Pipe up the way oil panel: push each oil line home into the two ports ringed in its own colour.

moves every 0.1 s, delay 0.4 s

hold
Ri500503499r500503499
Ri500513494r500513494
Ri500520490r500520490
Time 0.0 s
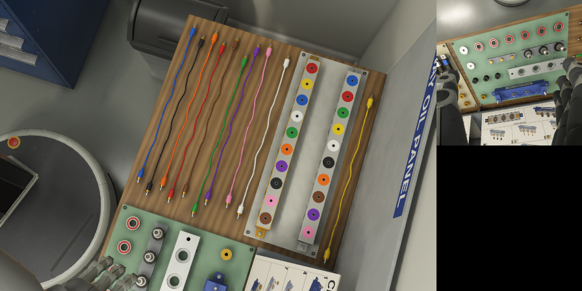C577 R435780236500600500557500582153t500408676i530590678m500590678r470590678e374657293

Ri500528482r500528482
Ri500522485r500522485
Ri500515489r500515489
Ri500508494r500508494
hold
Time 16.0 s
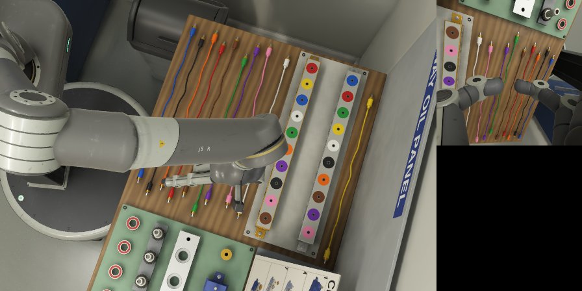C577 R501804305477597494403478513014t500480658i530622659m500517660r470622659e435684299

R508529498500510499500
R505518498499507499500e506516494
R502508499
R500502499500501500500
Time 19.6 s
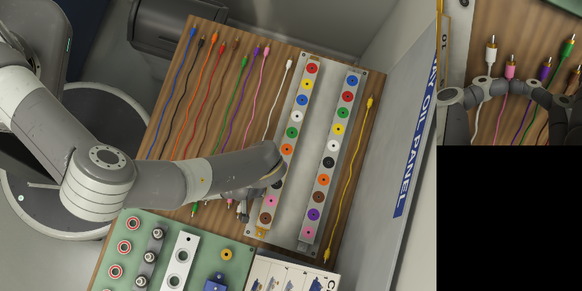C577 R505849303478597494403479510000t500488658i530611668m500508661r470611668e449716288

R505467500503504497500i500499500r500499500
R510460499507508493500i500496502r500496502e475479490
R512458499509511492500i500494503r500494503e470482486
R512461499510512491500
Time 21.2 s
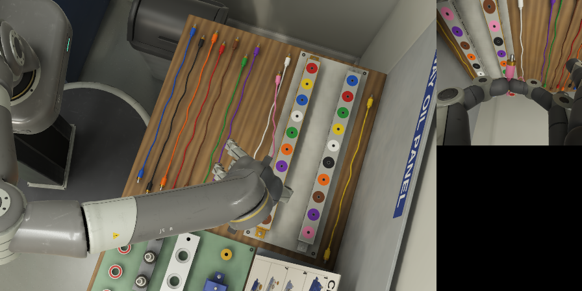C577 R522793304524591532416503554000t500488658i530594676m500508661r470594676e409708269

hold
R500501500
hold
hold
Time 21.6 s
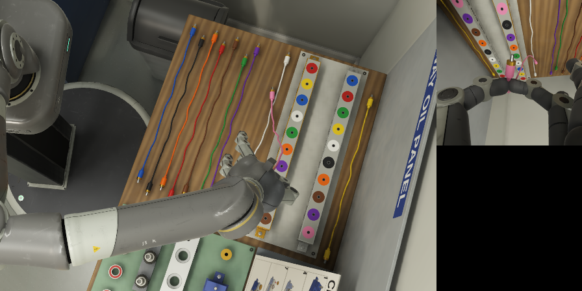C577 R525786304532588536420505560000t500488658i530594676m500508661r470594676e406711267

R500500500
hold
hold
R502505499502503498500
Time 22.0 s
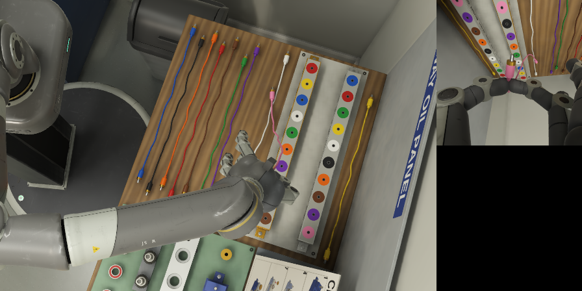C577 R525787304532587536420504560000t500488658i530594676m500508661r470594676e406711267

R504511498504506496500
R507517495507508494500
R509521494509510492500
R509524495509511490500
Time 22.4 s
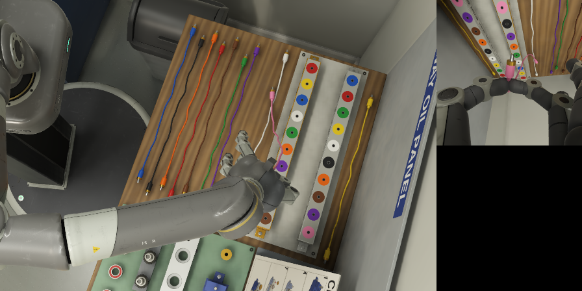C577 R525787304533587536421505561000t500488658i530594676m500508661r470594676e405712267

R509524495509512490500
R510525495510512490500
R510527494509512490500
R509530495509512490500
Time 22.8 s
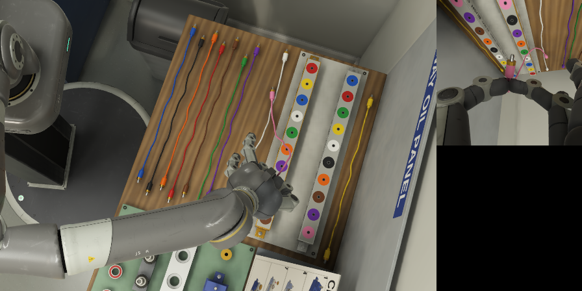C577 R529795302546579540430504571000t500488658i530594676m500508661r470594676e400722262

R508532496508511491500
R506532497506508494500
R504530498504505496500
R502527499
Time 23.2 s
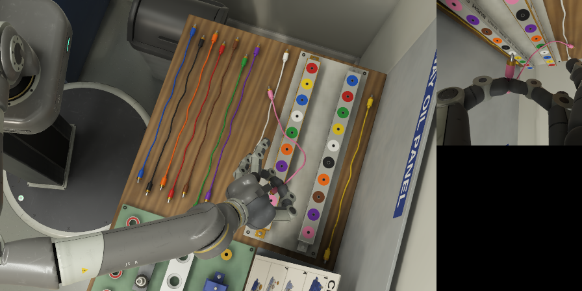C577 R534806300564565540445503583000t500488658i530594676m500508661r470594676e394737259

R500524500
R499520500
R499517500e500514501
R500510500e501510501
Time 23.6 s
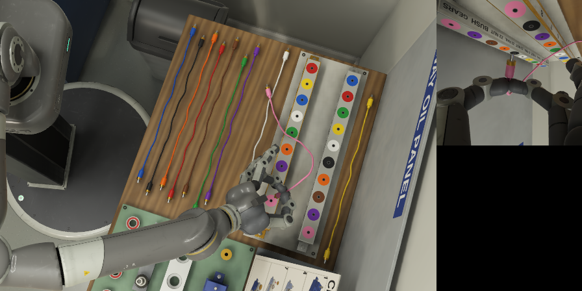C577 R536820298573556539454500589000t500488658i530594676m500508661r470594676e393750259

hold
hold
hold
hold
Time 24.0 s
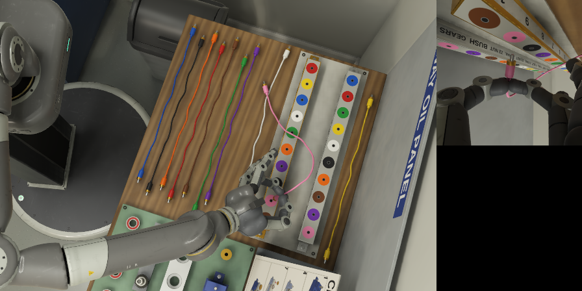C577 R536829298574556538454500589000t500488658i530594676m500508661r470594676e393757259

hold
hold
hold
hold
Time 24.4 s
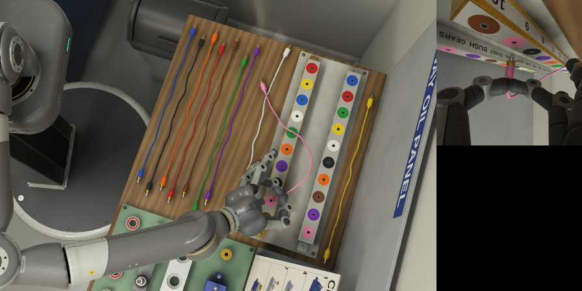C577 R536829298574556538454500589000t500488658i530594676m500508661r470594676e393756259

hold
hold
hold
hold
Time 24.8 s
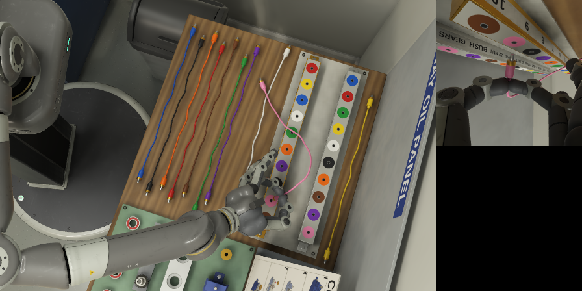C577 R536829298574556538454500589000t500488658i530594676m500508661r470594676e393756259

hold
hold
hold
hold
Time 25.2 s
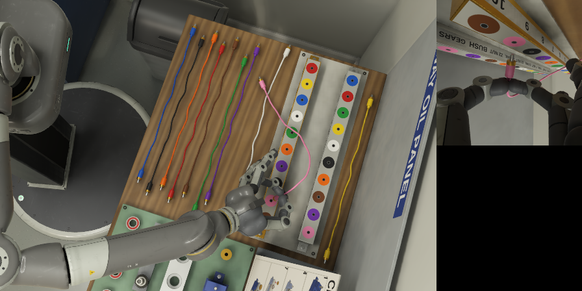C577 R536829298574556538454500589000t500488658i530594676m500508661r470594676e393756259

hold
hold
hold
hold
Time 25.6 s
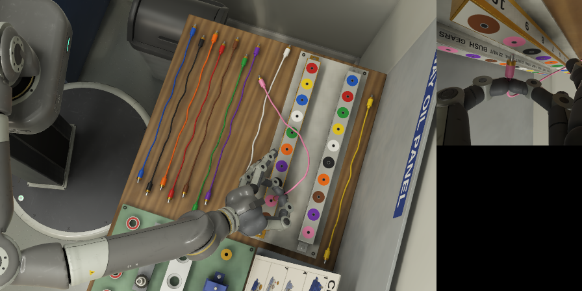C577 R536829298574556538454500589000t500488658i530594676m500508661r470594676e393756259

hold
hold
hold
hold
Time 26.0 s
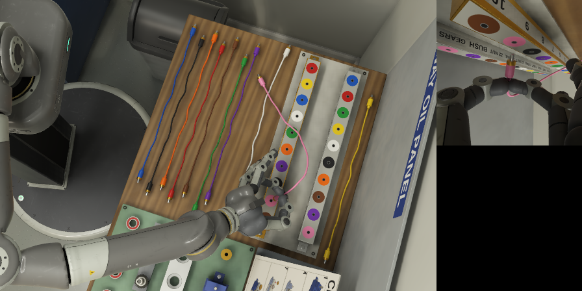C577 R536829298574556538454500589000t500488658i530594676m500508661r470594676e393756259

hold
hold
hold
R499504500
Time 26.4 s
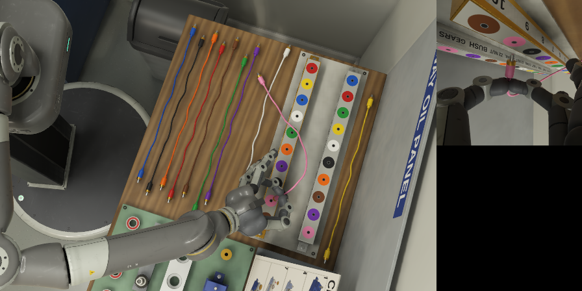C577 R536829298574556538454500589000t500488658i530594676m500508661r470594676e393756259

R498509500
R498509500
R499507500
R499506500
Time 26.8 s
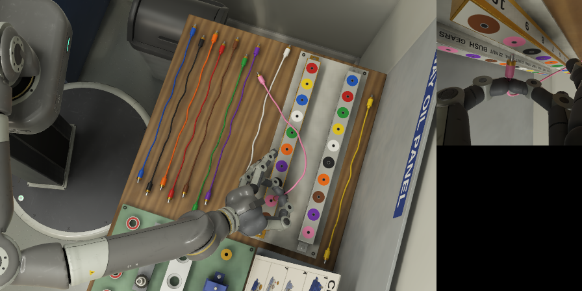C577 R536829299574556538454500589000t500488658i530594676m500508661r470594676e393757259

R499505500
R498502499
R495500498
R493500498
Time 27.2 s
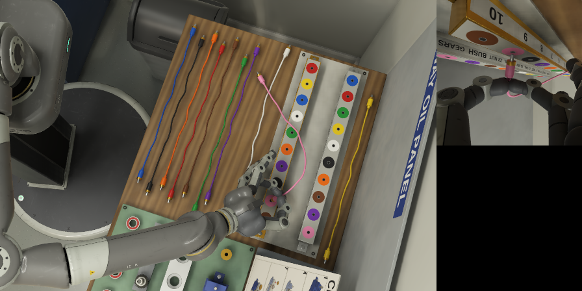C577 R536833298574556538454500589000t500488658i530594676m500508661r470594676e393759260

R493500498
R493501498
R492501497
R492502497
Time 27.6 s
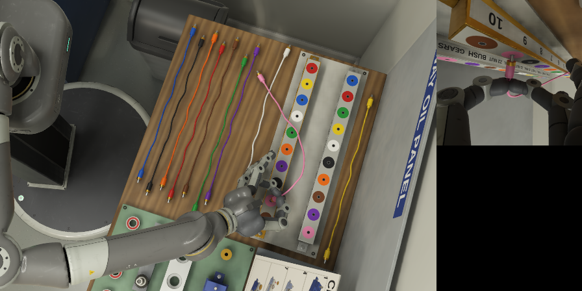C577 R535832298574556538454500589000t500488658i530594676m500508661r470594676e392759259

R493503498
R495503499
hold
hold
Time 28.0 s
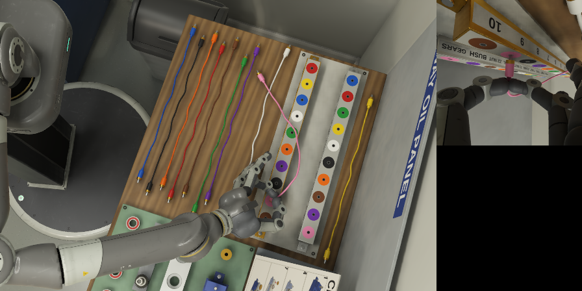C577 R532832297574556538454500589000t500488658i530594676m500508661r470594676e388759259

hold
R499506500
R499510500
R499513501
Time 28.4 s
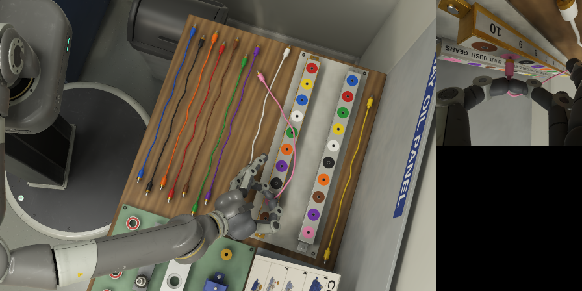C577 R531832297574555538454500589000t500488658i530594676m500508661r470594676e387759259

R499514501
R499512501
R498510500
hold
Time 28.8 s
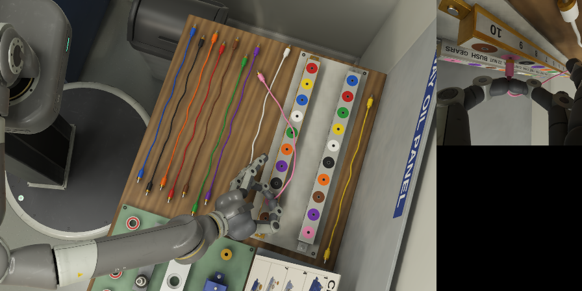C577 R531833297574555538454500589000t500488658i530594676m500508661r470594676e387761260

hold
hold
hold
hold
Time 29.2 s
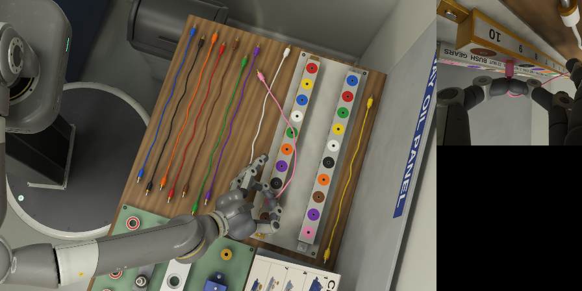C577 R531834297574555538454500589000t500488658i530594676m500508661r470594676e388761260

R498506500
R499503500i500501500r500501500
R499502500t500505496i500508497m500490493r500508496
Rt500498499i500520489m500501497r500520489
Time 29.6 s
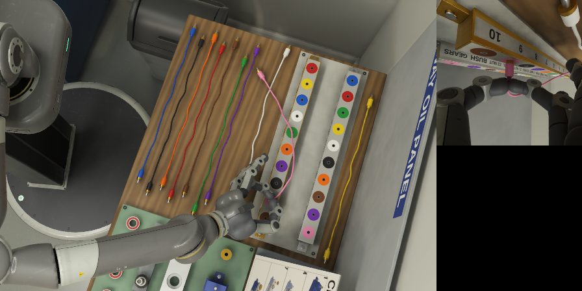C577 R531834297574555538454501589000t500488658i530594676m500508661r470594676e388761260

Rt500493500i500522487m500509499r500522487
Rt500492501i500519487m500510500r500520487
Rt500492501i500514489m500510501r500514489
Rt500496500m500504500
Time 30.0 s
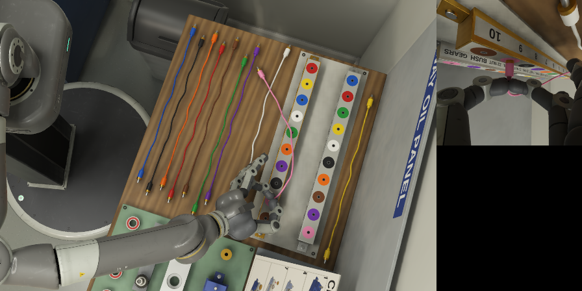C577 R531834297574556538454500589000t500488658i530599674m500508661r470598675e388760259

Rt500499500m500501500
hold
hold
R499499500
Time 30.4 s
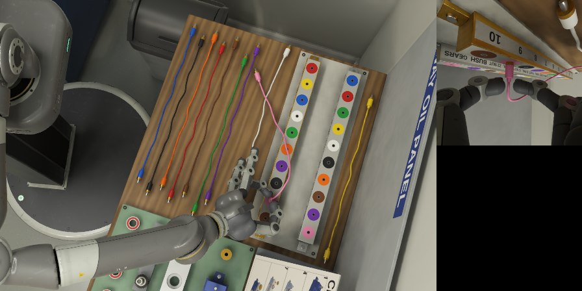C577 R531834297574556538454500589015t500480658i530621660m500518660r470622660e388761260

R497493497499500500500
R495487494497500501500
R494482491492500502500
R496479489488500503500
R497475488486500504500e512437503
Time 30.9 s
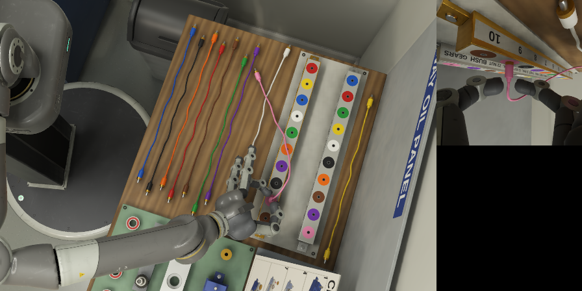C577 R530834297574556538454500589015t500480658i530624657m500518660r470625657e387759259

R497473488485500505500e512440508
R497471488485500505500e510444511
R497470489485500504500e510445515
R497469489486500504500e509447518
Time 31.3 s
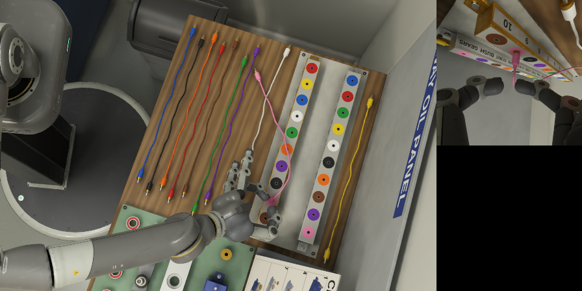C577 R528825292572563530454511588015t500480658i530624657m500518660r470625657e391736259

R497468489487500504500e506453519
R498474492490500503500e503467515
R499483494494500502500
R499492496497500501500
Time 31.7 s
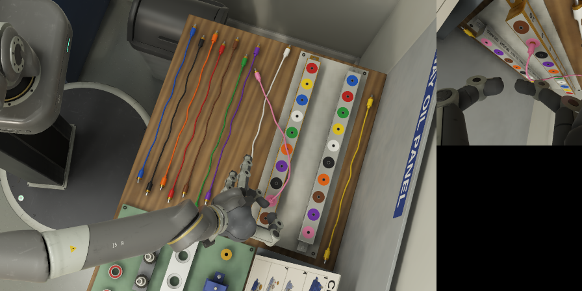C577 R526811286566574512453529583015t500480658i530624657m500518660r470625657e395711265

hold
hold
hold
R500500509500497502500
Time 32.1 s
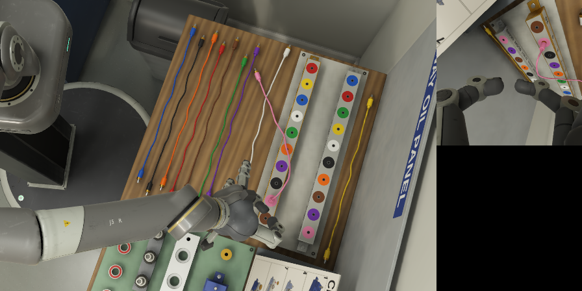C577 R526802283564577504451536580015t500480658i530624657m500518660r470625657e395701270

R500499518499494504500
R501499527497490507500
R501500534497487509500
R501500538497486510500e519504501
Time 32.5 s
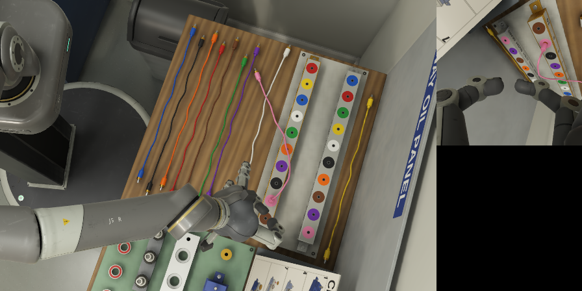C577 R525802284563578505449536578015t500480658i530624657m500518660r470625657e396701270

R500499538496486510500e523503503
R501499538496486510500
R501500539497486510500
R501500539497486510500
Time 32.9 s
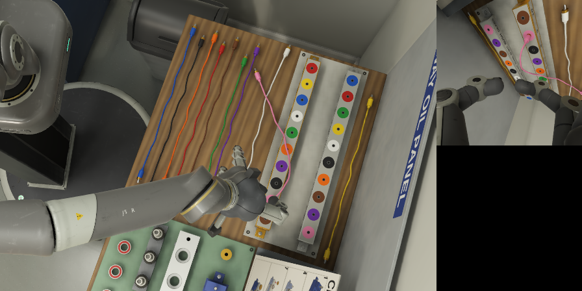C577 R525802300549586512430531564015t500480658i530624657m500518660r470625657e402702271

R501500539496486510500
R500502541497486510500e534502513
R501504542497486510500e536506514
R501508543497486510500e540506519
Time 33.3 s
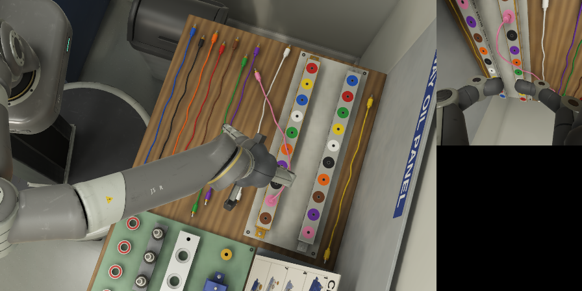C577 R525802316535592516415523548015t500480658i530624657m500518660r470625657e415702274

R500511545496487510500e542506523
R500516546496488509500e542510524
R500519546497488508500
R500522544498489508500
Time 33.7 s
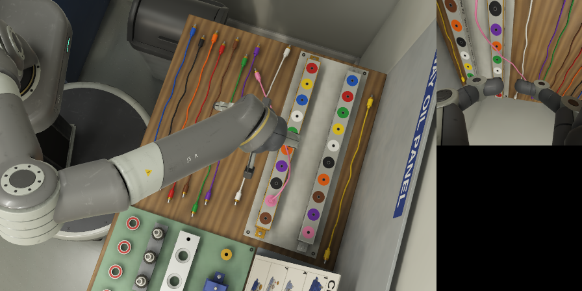C577 R525804334516597517404511527015t500480658i530624657m500518660r470625657e431703281

R501522544498490507500
R500523544497490507500e536519530
R500523543497490507500e535522532
R500522541498490506500e531521533
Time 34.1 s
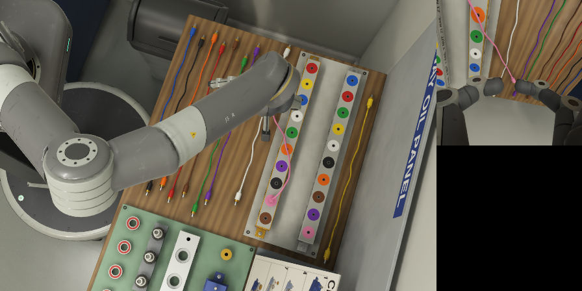C577 R525813355500599514400499508015t500480658i530624657m500518660r470625657e450708292

R500521538498491506500e527519534
R500516529498493504500e520516527
R500510519499495502500
R499504509500498501500
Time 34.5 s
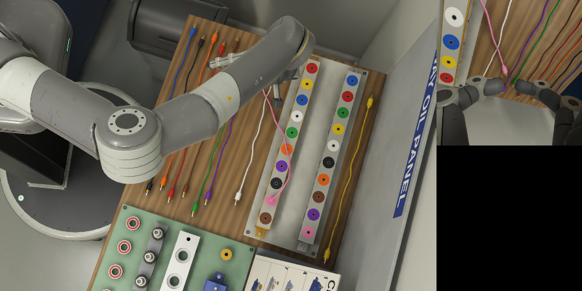C577 R525824376486599509401486491015t500480658i530624657m500518660r470625657e465717307

hold
hold
hold
hold
